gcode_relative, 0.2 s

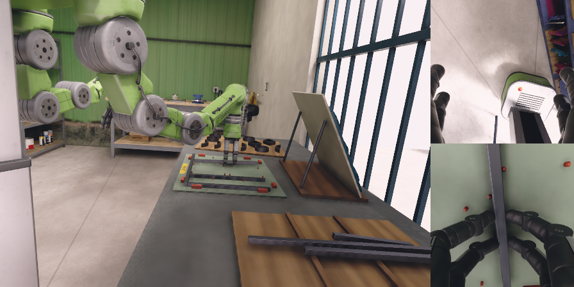R 622 -199 25, 1 0 -100, 85 53 1, 11, tips 18 -15 145, 18 12 146, -18 13 147, -18 -12 144. L 520 382 79, 0 0 -100, 23 -97 0, 126, tips 18 74 147, 18 -74 147, -18 -74 147, -18 74 147. Base. Camera -292 -726 314, 82 54 -21, 56 -82 7

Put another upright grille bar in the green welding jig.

T1 G91 G1 X0.0 Y0.0 Z0.0 A0.0 B0.0 C0.0 S7.7
T1 M100 (thumb) 0.0 -0.9 -0.5
T1 M100 (index) 0.0 -1.4 -1.0
T1 M100 (middle) 0.0 0.3 -0.9
T1 M100 (ring) 0.0 -1.1 0.7
